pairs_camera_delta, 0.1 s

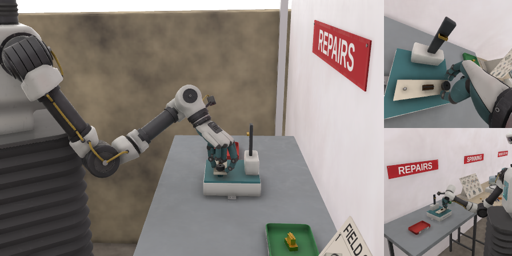R 88 111 1283, 2 95 31, 82 16 -54, 36, tips 15 21 124, 23 72 125, 6 72 125, -10 40 66, -22 40 58. Base. Camera 591, -2 -95 -31

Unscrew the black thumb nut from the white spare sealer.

position x=+5 y=+3 z=-13 rotation rx=-0.1 ry=+1.3 rz=+0.5 grip=+1 thumb thumb_x=+0 thumb_y=-1 thumb_z=+0 index index_x=+0 index_y=+0 index_z=+0 middle middle_x=+0 middle_y=+0 middle_z=+0 ring ring_x=+0 ring_y=+0 ring_z=+0 little little_x=+0 little_y=-1 little_z=+1 | base forward=+0 left=+0 turn_left=+0.0
